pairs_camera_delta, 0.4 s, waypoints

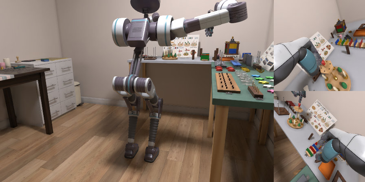R 695 -541 1845, 2 97 26, -10 -26 96, 24, tips 21 36 153, 34 80 154, 9 80 154. L 361 -610 2124, 27 90 34, -78 41 -48, 0, tips 30 -54 100, 26 -59 154, 8 -54 93. Base. Camera 1032, -2 -97 -26

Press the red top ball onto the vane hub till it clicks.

R: position x=+0 y=+0 z=+0 grip=+1 thumb thumb_x=+0 thumb_y=+0 thumb_z=+0 index index_x=+0 index_y=+1 index_z=+0 middle middle_x=+0 middle_y=+0 middle_z=+0 | L: position x=+2 y=-1 z=+2 rotation rx=+0.9 ry=+0.4 rz=-1.7 thumb thumb_x=+0 thumb_y=+0 thumb_z=+0 index index_x=+0 index_y=+1 index_z=+0 middle middle_x=+0 middle_y=+0 middle_z=+1 | base forward=+0 left=+0 turn_left=+0.0
